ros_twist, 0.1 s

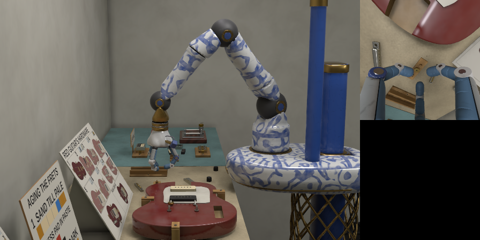R 475 80 81, 3 -4 -100, 100 9 2, 30, tips 0 -23 132, 20 11 133, -20 11 133. Base. Camera 388 1869 600, 1 -98 -19, -100 -1 -1

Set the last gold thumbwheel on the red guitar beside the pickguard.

twist: {linear: {x: 0.029, y: -0.100, z: -0.119}, angular: {x: 0.12, y: 0.10, z: -0.19}}
gripper: {position: 0.030}
thumb: {thumb_x: 0.000, thumb_y: 0.000, thumb_z: 0.000}
index: {index_x: 0.000, index_y: 0.000, index_z: 0.000}
middle: {middle_x: 0.000, middle_y: 0.000, middle_z: 0.000}
cmd_vel: {linear: {x: 0.000, y: 0.000}, angular: {z: 0.00}}
